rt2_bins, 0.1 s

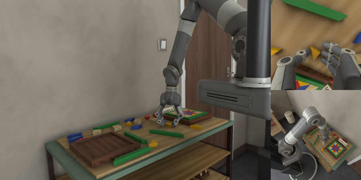R 515 54 840, 7 7 -100, 66 75 10, 37, tips 0 -31 176, 30 29 178, 0 29 178, -30 29 178. Base. Camera -400 635 1182, 91 -39 -14, -40 -92 -5

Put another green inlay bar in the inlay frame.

0 128 129 136 128 128 128 191 128 128 128 128 128 128 128 129 128 128 128 128 128 128 128
